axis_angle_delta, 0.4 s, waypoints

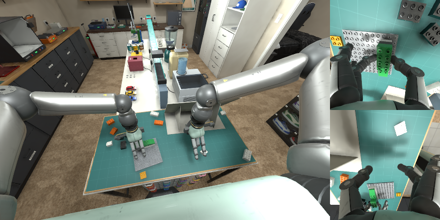R 381 -196 135, 0 -1 -100, -99 -15 0, 59, tips 0 -39 145, 23 101 131, 0 38 146, -23 102 129. L 428 104 71, -9 -2 -100, 98 17 -9, 26, tips 0 20 142, 23 -78 145, 0 -24 146, -23 -78 145. Base. Camera 131 -12 697, 64 -10 -76, -15 -99 0

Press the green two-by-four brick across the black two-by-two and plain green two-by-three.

right position: 0.1 0.0 0.0; gripper: 6.0; thumb: 0.0 -0.1 0.0; index: 0.0 0.3 -0.3; middle: 0.0 0.0 0.0; ring: 0.0 0.0 0.0
left position: -0.1 0.0 0.0; rotation: 0.30 0.91 -0.29 0.2; gripper: 3.0; thumb: 0.0 0.4 0.0; index: 0.0 0.0 0.0; middle: 0.0 -0.3 0.0; ring: 0.0 0.0 0.0
base: 0.0 0.0 0.0
